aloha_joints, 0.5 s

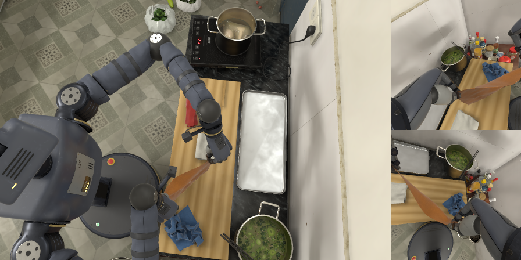R joints 89 26 -73 124 86 -111 131, 378 -37 1043, -30 28 -91, 76 -51 -41, 0, tips 14 40 125, 16 53 126, 6 45 63, -10 43 56, -22 42 51. L joints 92 49 -83 103 99 -63 16, 524 115 1045, -21 -14 -97, -73 68 7, 0, tips 14 -42 125, 16 -53 126, 7 -45 62, -10 -42 56, -22 -42 51. Torso joints 682. Base. Camera 484 -89 2007, -2 31 -95, 99 11 1
[1.606, 0.852, -1.450, 1.791, 1.721, -1.092, 0.272, 0.00, 0.014, -0.042, 0.125, 0.016, -0.053, 0.126, 0.007, -0.045, 0.062, -0.010, -0.042, 0.056, -0.022, -0.042, 0.051, 1.546, 0.448, -1.267, 2.159, 1.501, -1.932, 2.284, 0.00, 0.014, 0.040, 0.125, 0.016, 0.053, 0.126, 0.006, 0.045, 0.063, -0.010, 0.043, 0.056, -0.022, 0.042, 0.051, 0.682, 0.000, 0.000, 0.000]

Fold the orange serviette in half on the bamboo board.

[1.581, 0.693, -1.414, 1.608, 1.830, -1.151, -0.042, 0.00, 0.016, -0.052, 0.122, 0.018, -0.042, 0.122, 0.007, -0.045, 0.062, -0.010, -0.042, 0.056, -0.021, -0.041, 0.052, 1.693, 0.475, -1.397, 2.170, 1.672, -1.794, 2.511, 0.00, 0.016, 0.051, 0.122, 0.018, 0.041, 0.122, 0.006, 0.045, 0.063, -0.010, 0.044, 0.055, -0.021, 0.042, 0.051, 0.679, 0.000, 0.000, 0.000]
